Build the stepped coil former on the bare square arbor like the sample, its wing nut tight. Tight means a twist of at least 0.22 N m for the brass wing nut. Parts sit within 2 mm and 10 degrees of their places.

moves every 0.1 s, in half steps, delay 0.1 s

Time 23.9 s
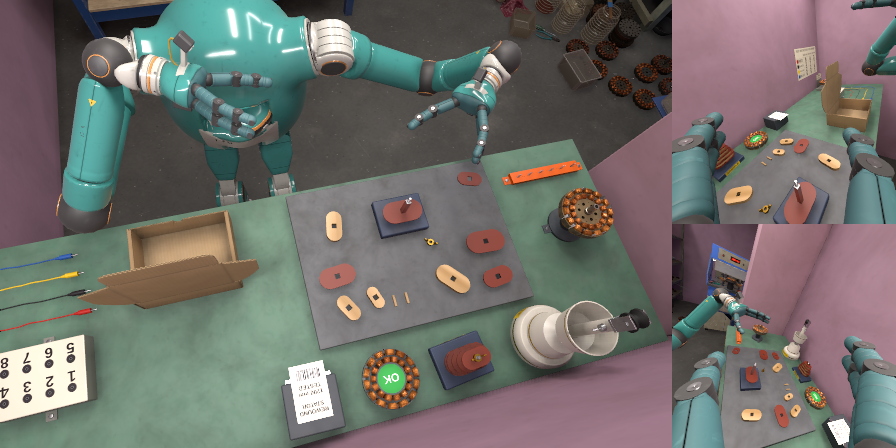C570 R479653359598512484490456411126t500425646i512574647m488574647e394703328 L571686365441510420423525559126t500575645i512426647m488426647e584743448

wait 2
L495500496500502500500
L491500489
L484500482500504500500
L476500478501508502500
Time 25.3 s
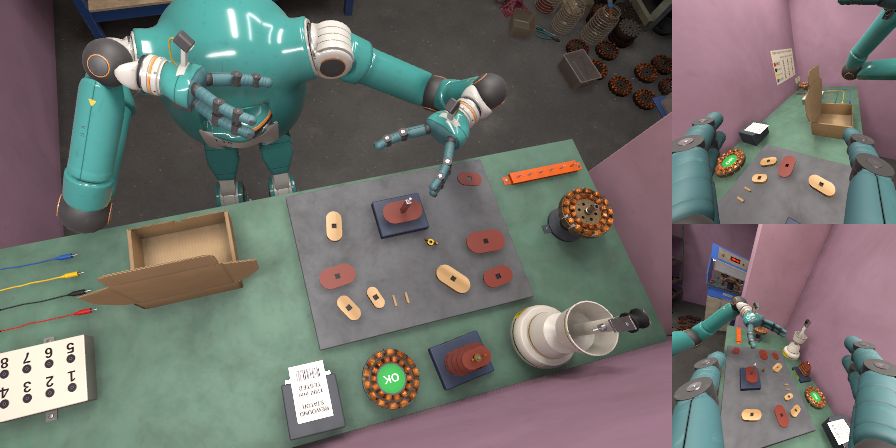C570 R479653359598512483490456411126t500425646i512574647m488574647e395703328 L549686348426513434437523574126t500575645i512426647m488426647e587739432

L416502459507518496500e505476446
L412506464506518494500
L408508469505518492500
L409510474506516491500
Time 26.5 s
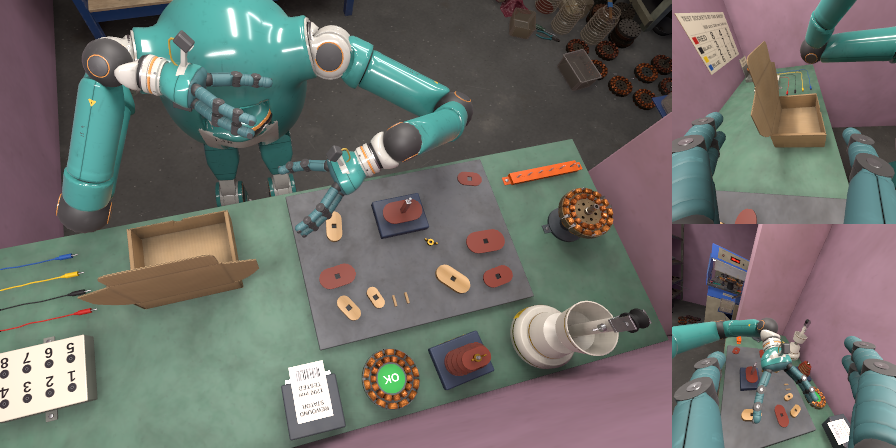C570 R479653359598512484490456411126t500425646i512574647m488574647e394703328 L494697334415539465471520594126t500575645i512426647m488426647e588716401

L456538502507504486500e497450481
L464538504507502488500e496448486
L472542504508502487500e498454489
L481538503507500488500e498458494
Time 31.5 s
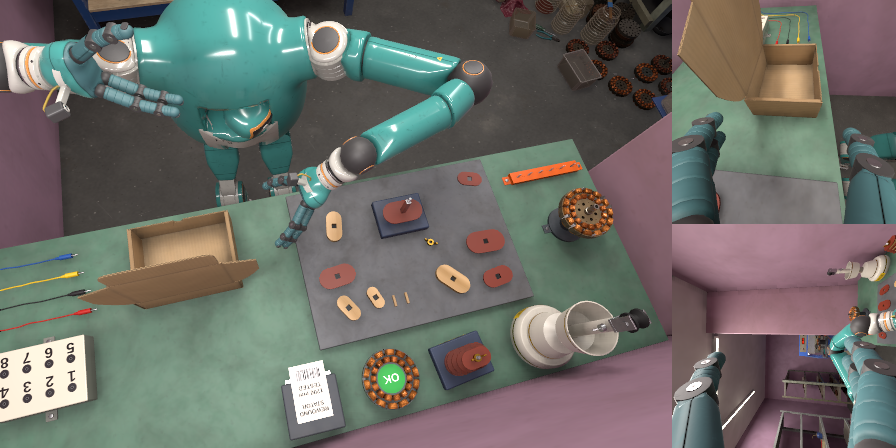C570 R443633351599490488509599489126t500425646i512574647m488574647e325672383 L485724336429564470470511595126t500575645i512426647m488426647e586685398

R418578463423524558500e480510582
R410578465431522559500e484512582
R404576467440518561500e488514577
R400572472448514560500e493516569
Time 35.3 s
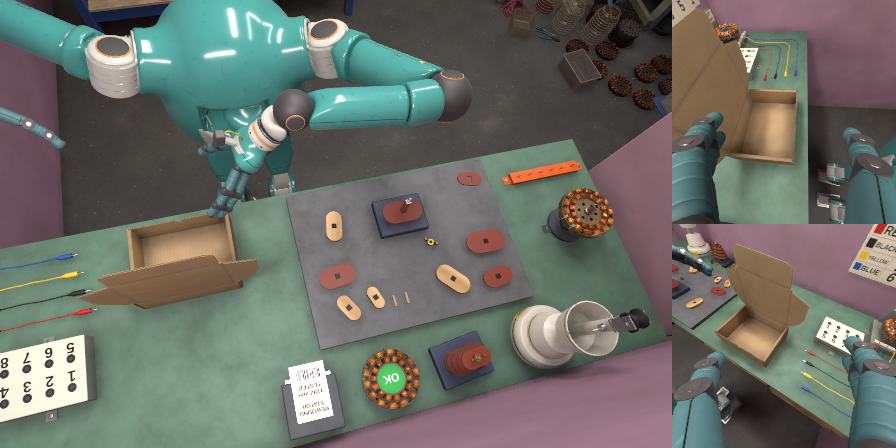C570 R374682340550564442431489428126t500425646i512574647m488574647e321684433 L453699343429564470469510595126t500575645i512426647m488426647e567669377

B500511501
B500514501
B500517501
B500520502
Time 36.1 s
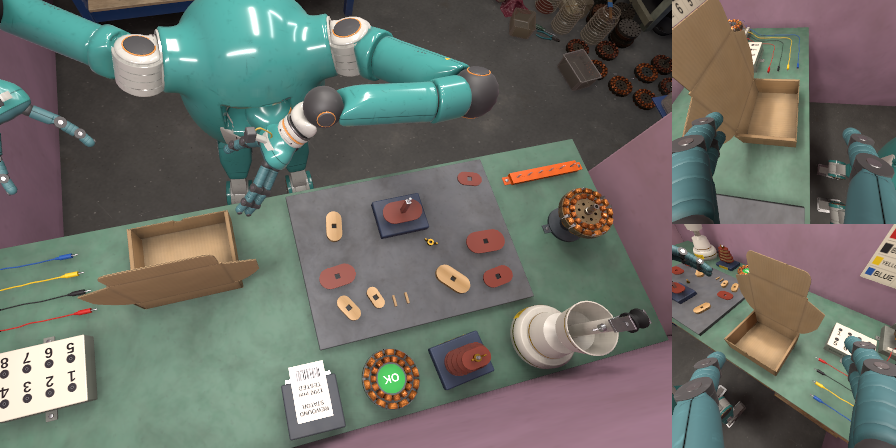C570 R389682342551564443432489428126t500425646i512574647m488574647e335684434 L468699346430564470469510594126t500575645i512426647m488426647e581669380

B500532503
B500534503
B500535503
B501536503
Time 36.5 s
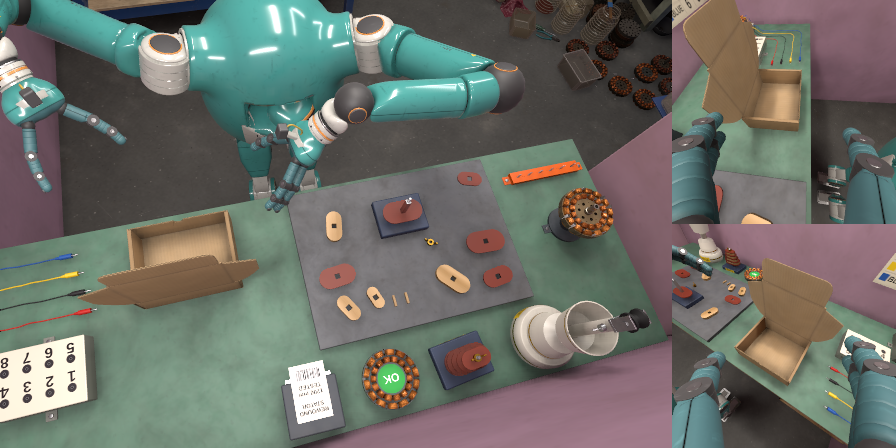C570 R403682344551564443432489427126t500425646i512574647m488574647e349684436 L482699348430564469468510594126t500575645i512426647m488426647e595669384

B501537503
B501539503
B500539503
B500540503
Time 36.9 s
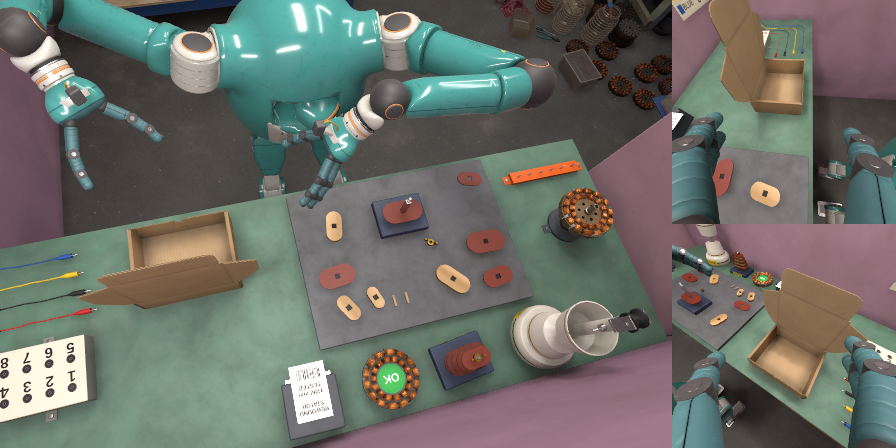C570 R420682346552564444433489426126t500425646i512574647m488574647e365684437 L499699351430564468467510594126t500575645i512426647m488426647e612669387

B500540503
B500539503
B501539504
B501538504
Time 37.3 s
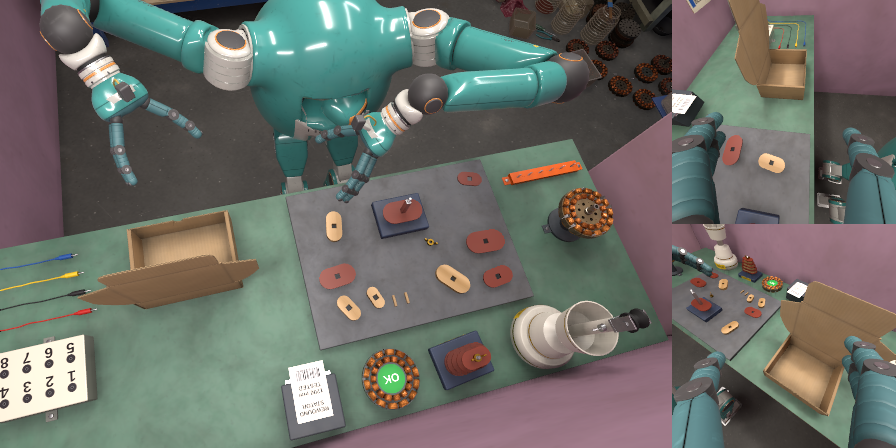C570 R438682349552564444434489426126t500425646i512574647m488574647e382684439 L517699354430564468466510594126t500575645i512426647m488426647e629669392

B500537503
B500536503
B500535503
B500533503
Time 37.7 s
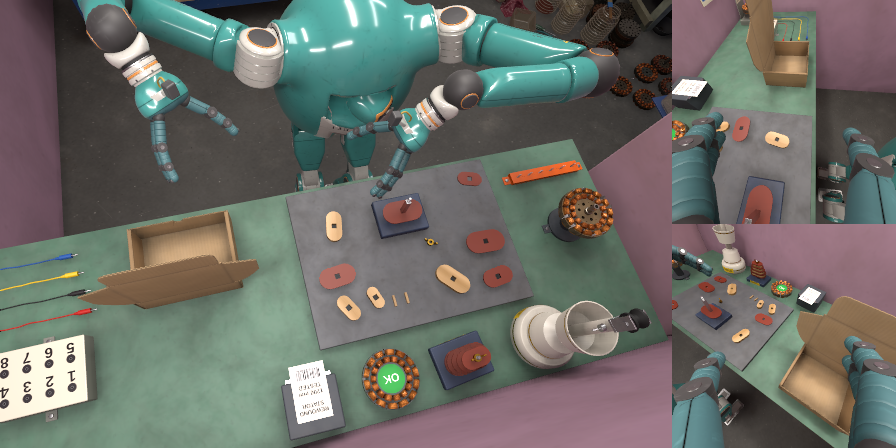C570 R455682351553564445435489425126t500425646i512574647m488574647e398684441 L534699357431564467465510593126t500575645i512426647m488426647e646669396

B501531502
B501529502
B500527502
B500525502
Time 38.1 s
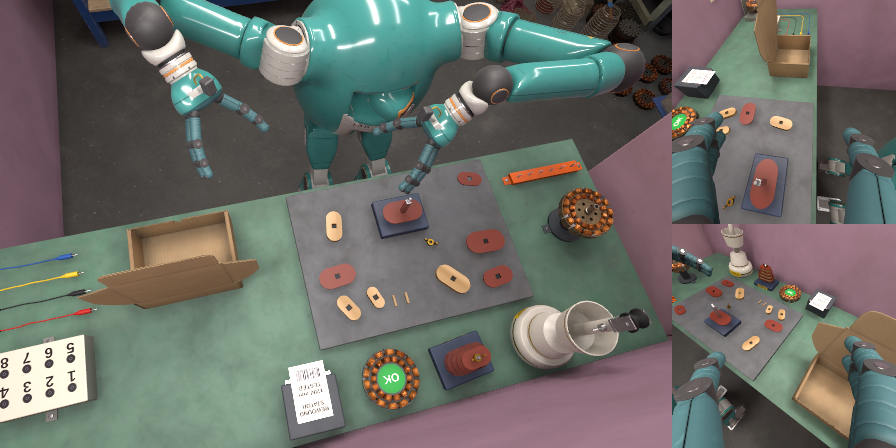C570 R469682353553564445435489425126t500425646i512574647m488574647e411684443 L548699360431564467464510593126t500575645i512426647m488426647e659669400

B500522502
B500519502
B500516501
B500513501
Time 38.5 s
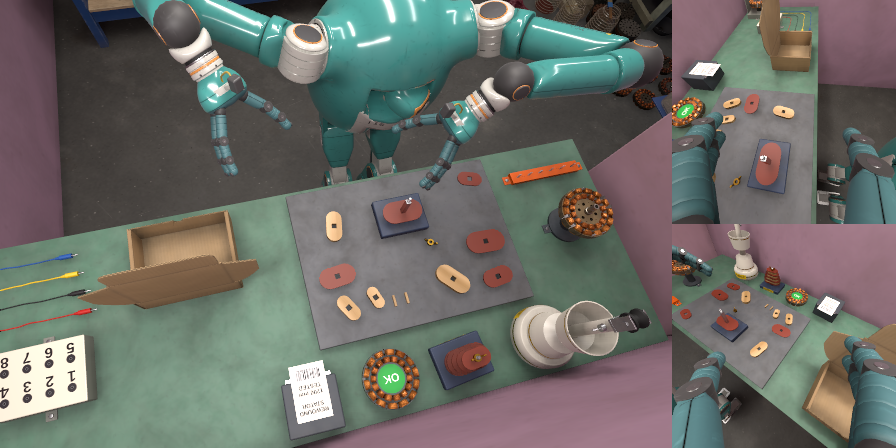C570 R479682355554564445436489424126t500425646i512574647m488574647e421684444 L558699362431564466464510593126t500575645i512426647m488426647e669669403

B500510501
B500506501
B501503500
hold
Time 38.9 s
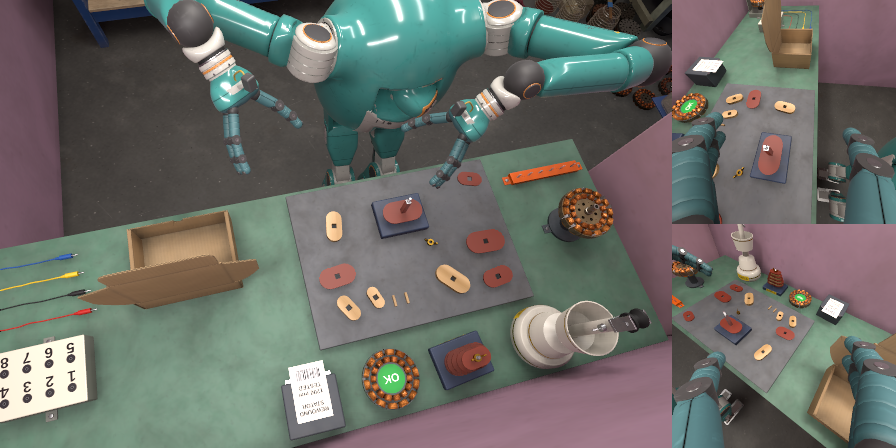C570 R484682356554564445436489424126t500425646i512574647m488574647e425684445 L563699363431564466464510593126t500575645i512426647m488426647e674669404

hold
hold
hold
hold
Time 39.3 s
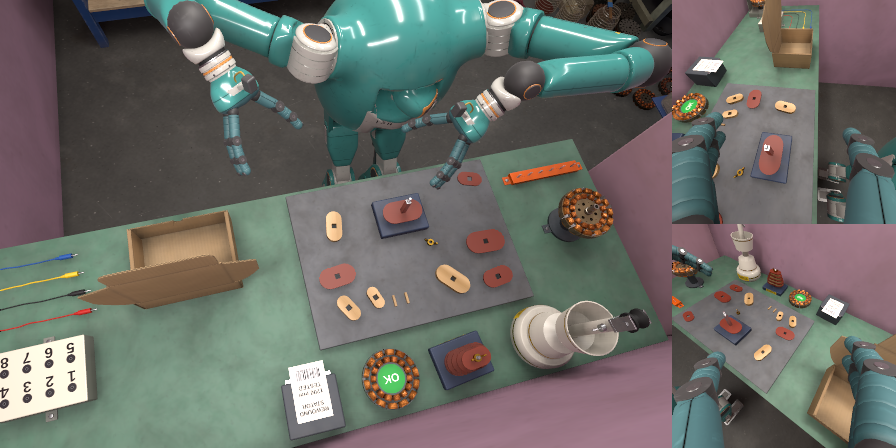C570 R484682355554564445436489424126t500425646i512574647m488574647e425684445 L563699363431564466464510593126t500575645i512426647m488426647e674669404

hold
hold
R501502497
R504504488501502502500
R510510475e495492474
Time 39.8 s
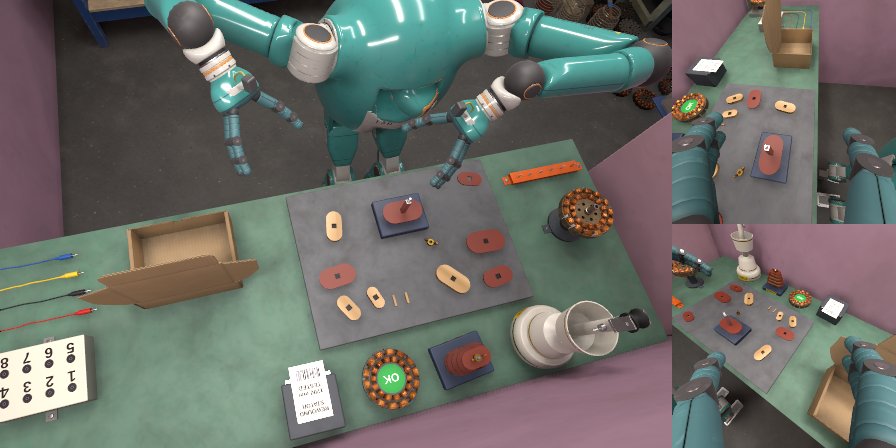C570 R484682355554564445436489424126t500425646i512574647m488574647e425684445 L563699363431564466464510593126t500575645i512426647m488426647e674669404

R516514463504504502500e493492459
R523520451504506502500e494488447
R531526441503506505500e496484436
R541528435502506506500e497482426
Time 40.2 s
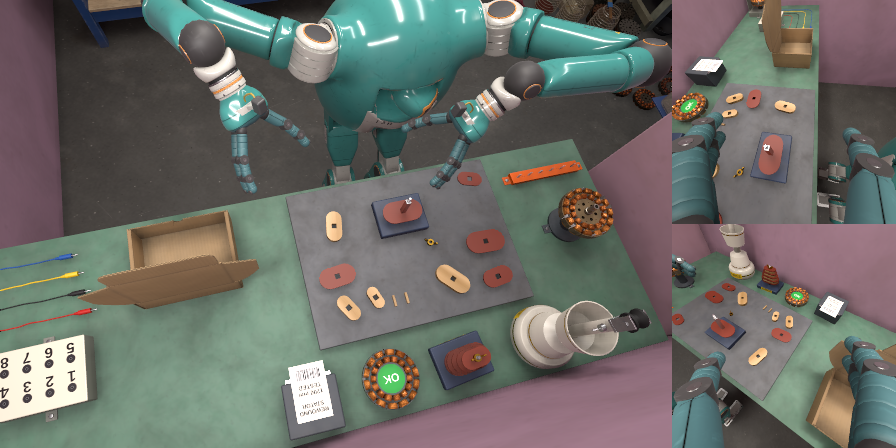C570 R488686346550567445433490426126t500425646i512574647m488574647e424682436 L563699363431564466464510593126t500575645i512426647m488426647e674669404

R551532431502506506500e502482415
R563534428e507480409
R574540427498502504500e515482402
R585540432495500503500
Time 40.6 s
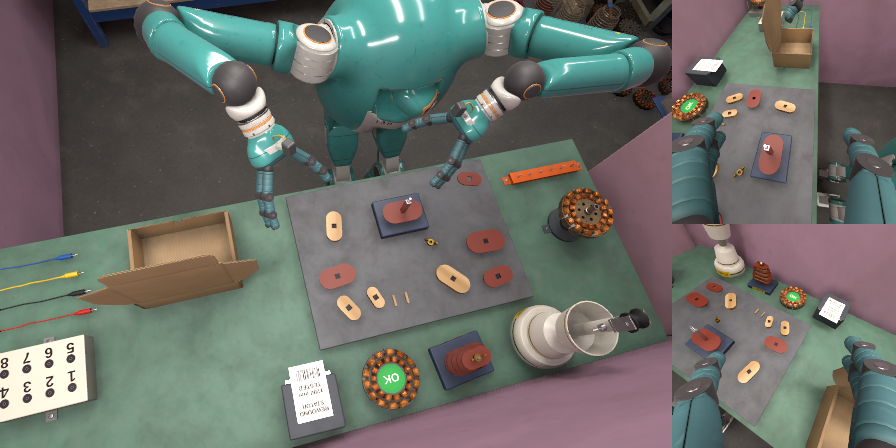C570 R500693331546569445432488428126t500425646i512574647m488574647e425678418 L563699363431564466464510593126t500575645i512426647m488426647e674669404

R596544442495498503500
R606544450496494501500
R612546460494492499500e544492399
R616546472493490497500e550492408
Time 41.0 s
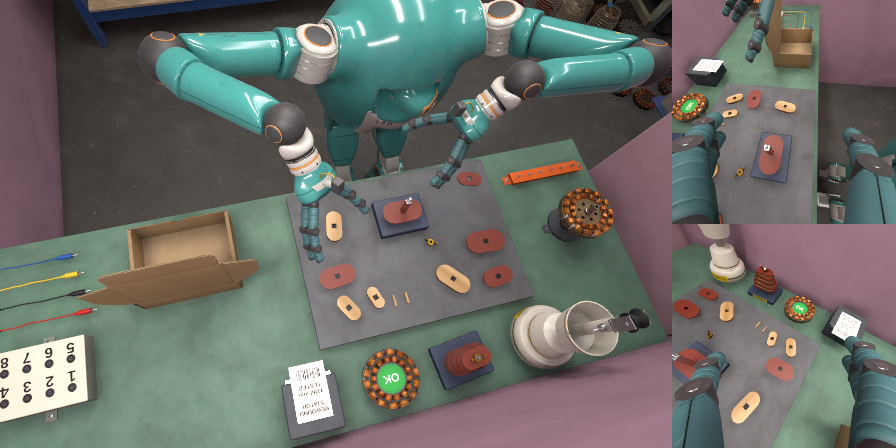C570 R521703319547569444434485426126t500425646i512574647m488574647e431675396 L563699363431564466464510593126t500575645i512426647m488426647e674669404

R617542488492486495500e553494417
R612544499495484496500e553498424
R604540509497484495500e553504432
R594536515498484494500e551504443
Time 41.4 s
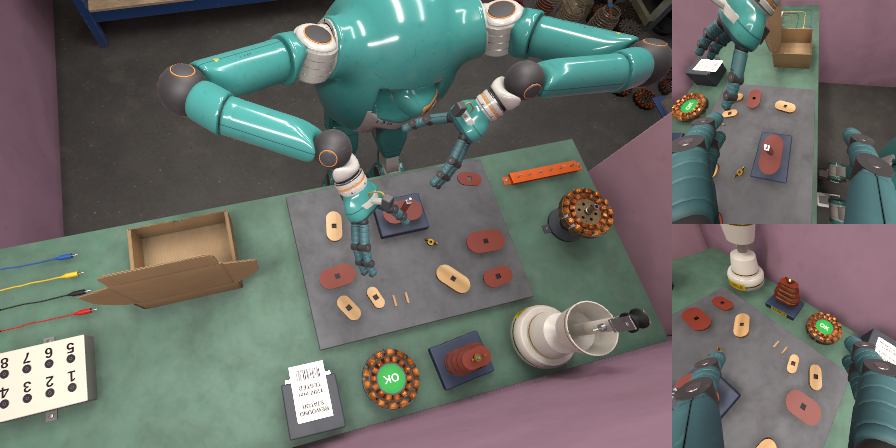C570 R546712317554565447442483421126t500425646i512574647m488574647e443673377 L563699363431564466464510593126t500575645i512426647m488426647e674669404

R581536518498486494500e548504452
R567526518498488494500e540506462
R550520518499490496500e527502475
R531516515501492497500
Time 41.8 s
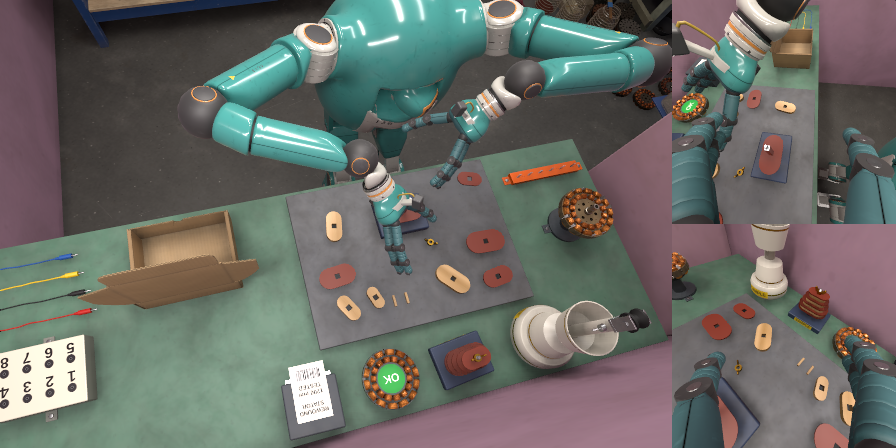C570 R563719321561563452449485415126t500425646i512574647m488574647e453674366 L563699363431564466464510593126t500575645i512426647m488426647e674669404

R515506509
R506500501
hold
hold
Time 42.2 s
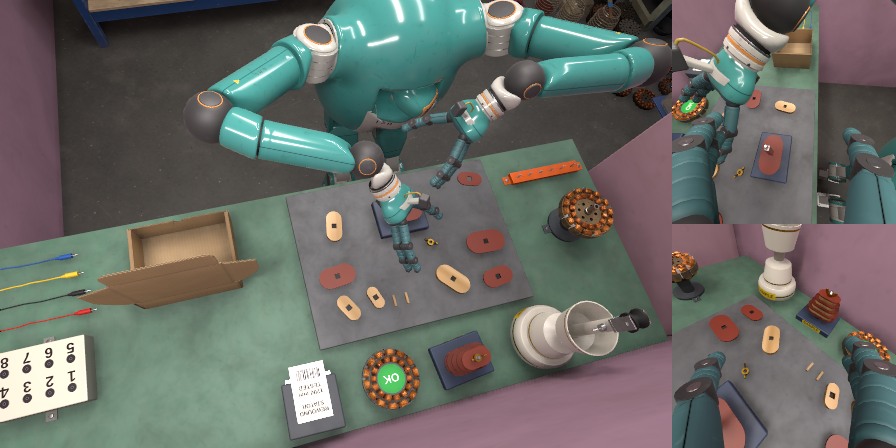C570 R566720323563562454451486414126t500425646i512574647m488574647e456675364 L563699363431564466464510593126t500575645i512426647m488426647e674669404

hold
R511514495t500507500i500494500m500494500 L516514492500502500500t500493500i500507500m500507500
R527530490t500512500i500488500m500488500 L534530483501506497500t500488500i500512500m500512500
R547550484498498501500t500511500i500489500m500489500 L555548474501510497500t500489500i500511500m500511500
R558562476498496501500t500509499i500490499m500490499 L565558467501512497500t500491500i500510500m500510500
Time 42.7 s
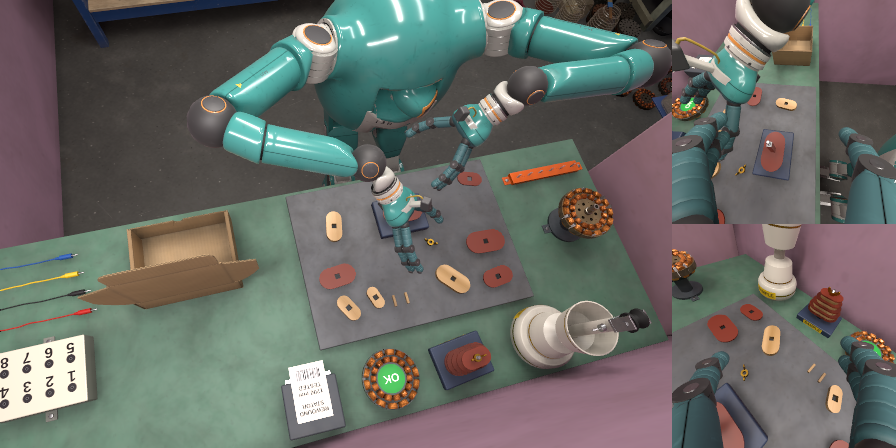C570 R568723322563562454451486414118t500432646i512567647m488567647e458676361 L566702361431565467465510593118t500568646i512433647m488433647e676672405

R565568474500496500500t500507500i500489500m500489500 L572564465501512494500t500494500i500504500m500504500
R565568474499496498500t500506500i500490500m500490500 L574566463501512494500i500504500m500504500
R563570476t500506500i500495500m500495500e565546465 L574566463501514494500t500499501i500505500m500505500
R560568478498498501500i500501500m500501500 L576568462501514494500t500502500i500502500m500502500
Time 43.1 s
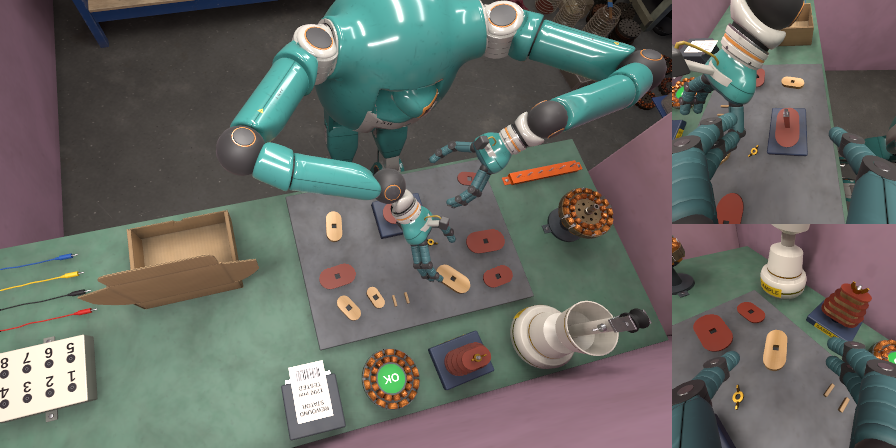C570 R582737317564562455454485413094t500442646i512554647m488554647e471686352 L581716354431567474474511596100t500559646i512442647m488442647e684684410

R550556482498498501500t500503501i500494500m500494500 L574568463499512496500t500497500i500503500m500503500
R535548487t500499500i500499500m500499500 L573570462499512496500t500485501i500511501m500511501
R517524493t500503500i500497500m500497500 L573564462498514494500t500498500i500501500m500501500e507532503
Rt500515499i500490500m500490500 L573566462500514493500t500503499i500496500m500496500e502528499
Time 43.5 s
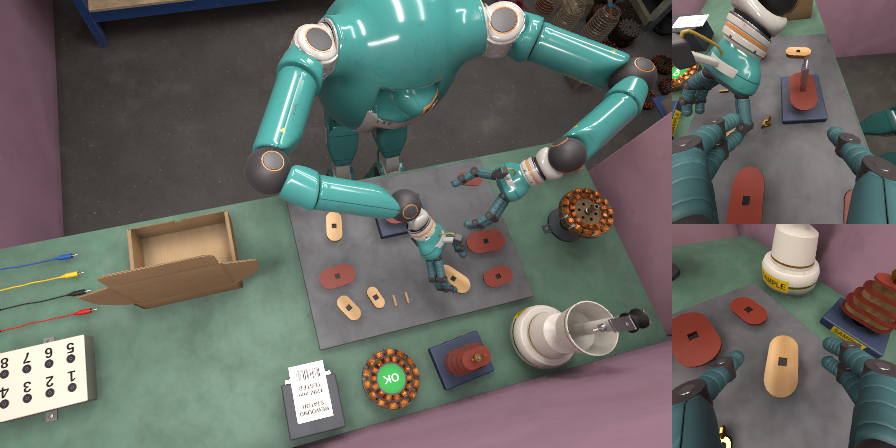C570 R593750313565562456455484412087t500446646i512550647m488550647e482694347 L598731346431570481484511598090t500555647i512447647m488447647e687693413

Rt500503500i500499500m500499500 L576564462501512494500i500493499m500493499e499530496
Rt500497500i500503500m500503500 L574556463499510496500
L561552469499508496500
L546532475
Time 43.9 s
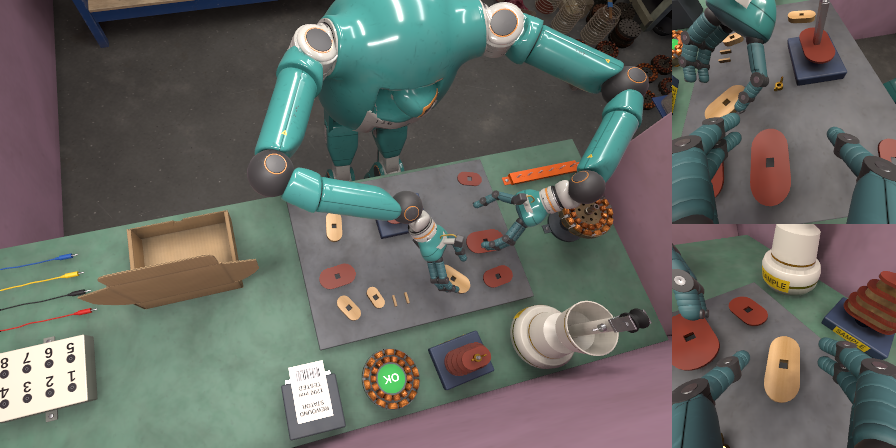C570 R593751313565562455455484412079t500451646i512547647m488547647e483696346 L614745339432572488493511599096t500557646i512444647m488444647e687700412

L525518486
L509506496
hold
hold
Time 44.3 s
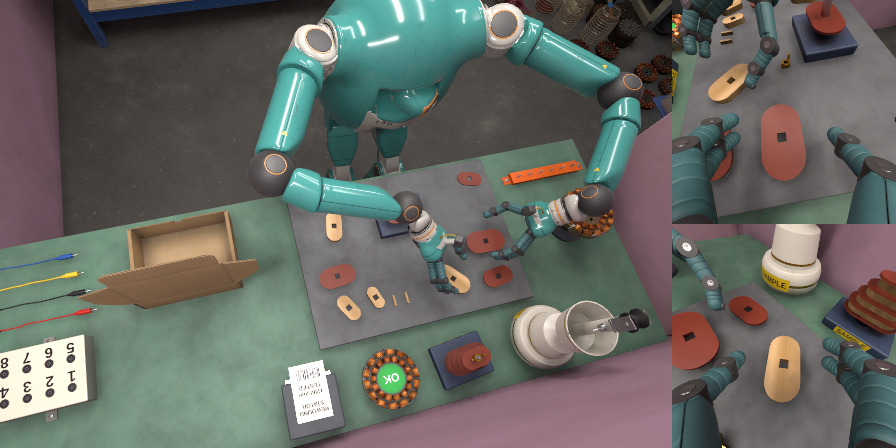C570 R593751313565562455455484412085t500448646i512550647m488550647e483696346 L621749335433573488495512599097t500557646i512443647m488443647e687703412

R504522495t500505500i500497500m500497500
R508540490503500501500t500513500i500489500m500489500
R507540493i500489500m500489500
R504524495i500489500m500489500
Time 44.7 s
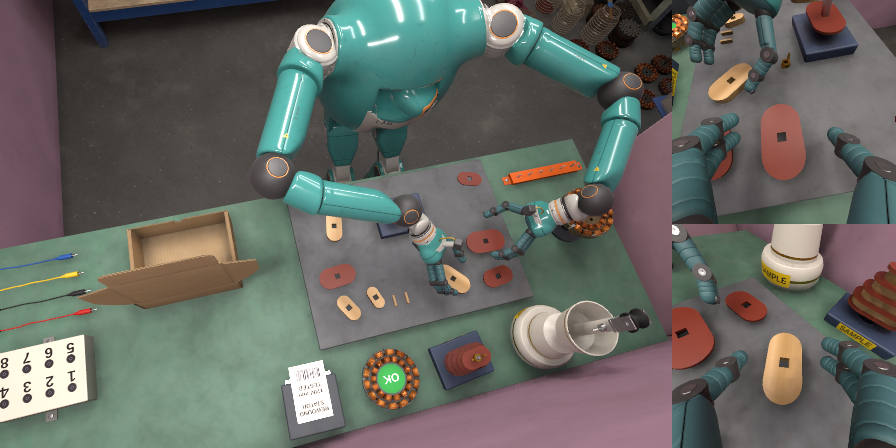C570 R594755312565562456455485412077t500453646i512547647m488547647e484698346 L621749335433573488495512599097t500557646i512443647m488443647e687703412

R500512500t500504500i500488500m500488500
R500504500t500506500i500488500m500488500
Rt500511500i500488500m500488500
R499504498t500512500i500494500m500494500
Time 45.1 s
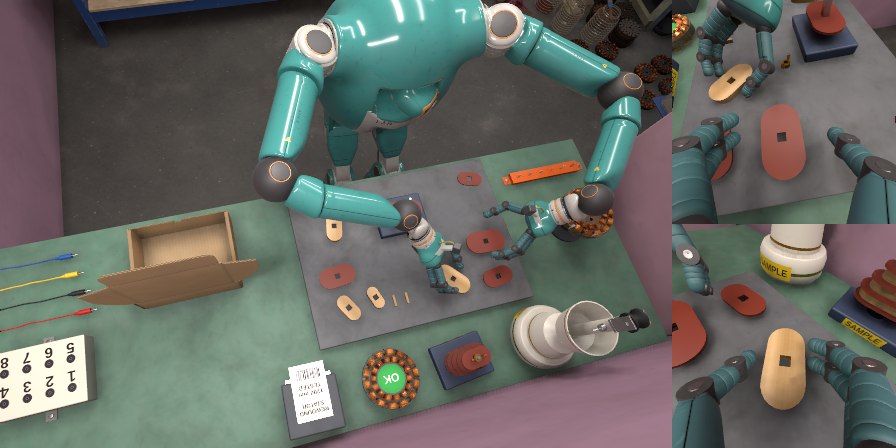C570 R595758311565562456455485412054t500461646i512532647m488532647e485701346 L621749335433573488495512599097t500557646i512443647m488443647e687703412

Rt500501499i500499499m500499499
Rt500506498i500495498m500494498
Rt500515495i500488496m500486496
R498498501t500525491i500482494m500480494
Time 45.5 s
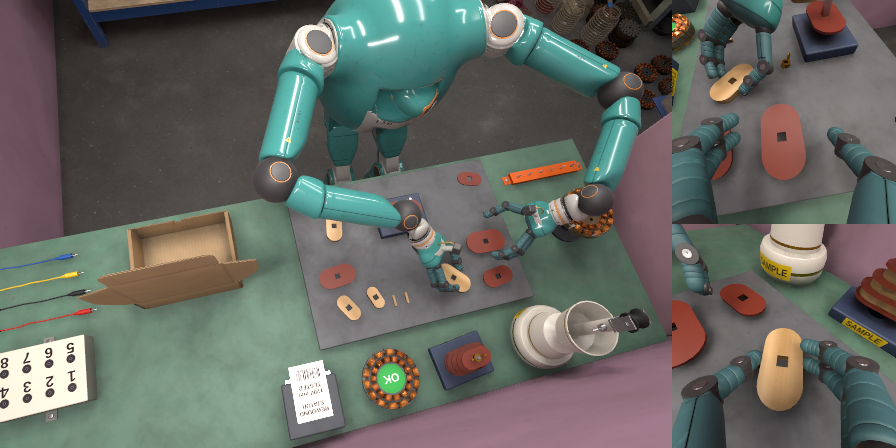C570 R595758311565562456455486412040t500468645i512524646m488527646e485701346 L621749335433573488495512599097t500557646i512443647m488443647e687703412

R497482502498498501500t500525491i500484495m500479493
R494460506498496501500t500523492i500489497m500475492
R482438524500486500500t500513497i500499501m500478494e472440511
R467428541500476500500t500505500i500507504m500483497e452422522
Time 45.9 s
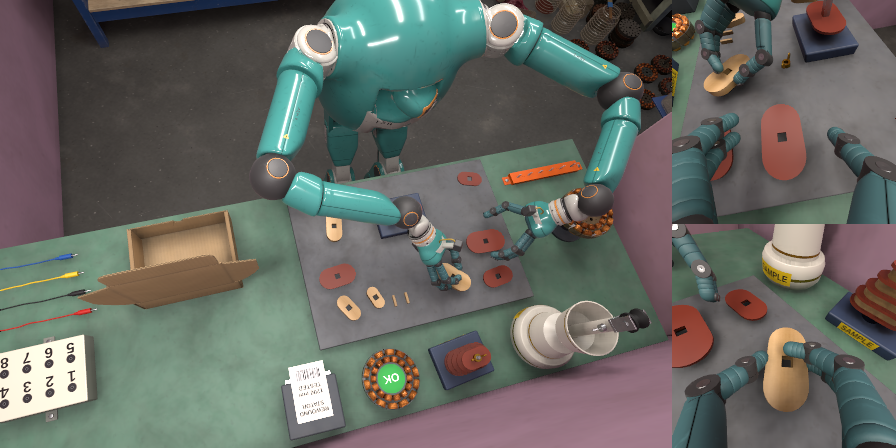C570 R593753313566562458457485411027t500475644i512507640m488531647e484698346 L621749335433573488495512599097t500557646i512443647m488443647e687703412

R460422548499470498500t500502500i500510504m500486497e446414531
R457424552500468500500m500486497e446414538
R456426553500466500500t500506499m500486497e443422544
R456432553500466500500t500509498i500499500m500484496e441460541
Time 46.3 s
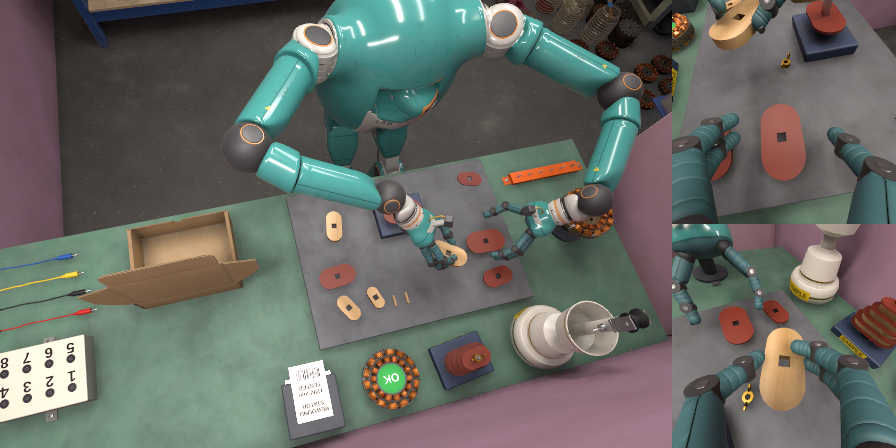C570 R584737323573562473477484404034t500471645i512516645m488528647e473681352 L621749335433573488495512599097t500557646i512443647m488443647e687703412

R454446554500466500500t500512497i500497499m500484496e439498535
R453462557500464500500t500513497i500496499m500483496
R455474558500464500500
R455486558503464501500t500511497i500499500m500485496
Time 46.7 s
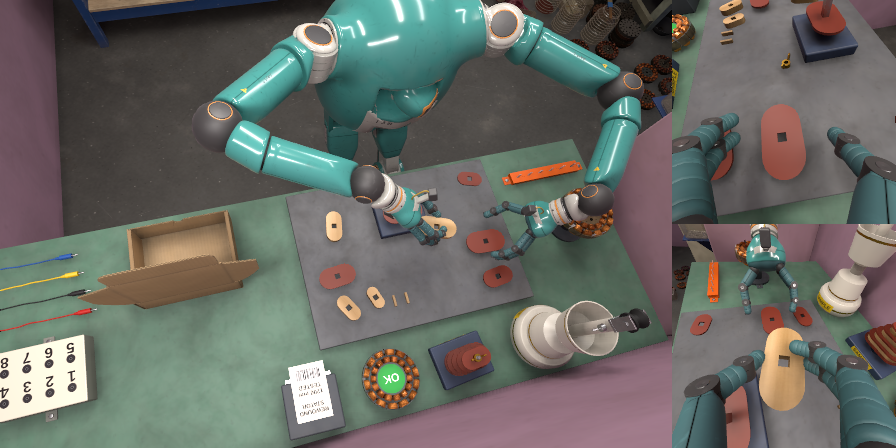C570 R574726335578562492502484401032t500471645i512513644m488528647e459677360 L621749335433573488495512599097t500557646i512443647m488443647e687702412

R455494558500462500500t500509498i500501501m500486497
R455500556500464500500t500507498i500503501m500487497
R461502547500470500500t500506499i500503501
R471502536500476500500i500503501m500488497
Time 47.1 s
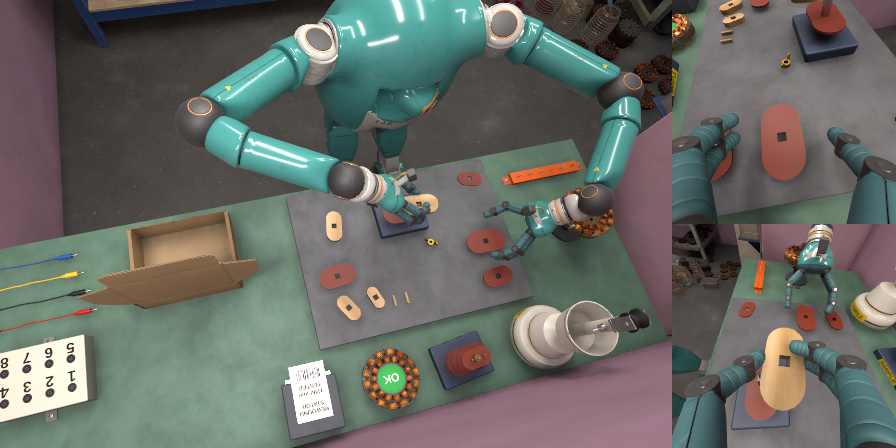C570 R565725348578562512527485405033t500471645i512514645m488528647e450682366 L621749335433573488495512599097t500557646i512443647m488443647e687703412

R484502520500486500500t500504499i500503500m500489497
Rt500503500i500504501m500490498
Rt500503500m500491498
Rt500505499m500490498
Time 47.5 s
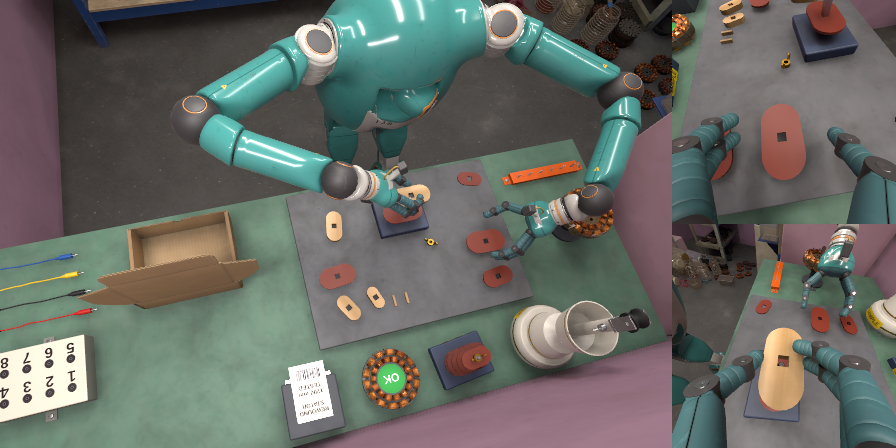C570 R562725352577562519535484408036t500469646i512518645m488527647e447684368 L621749335433573488495512599097t500557646i512443647m488443647e687703412

hold
R503504501501502502500m500491498
R506510501
R507516500501502502500
R504520499t500506499i500499500
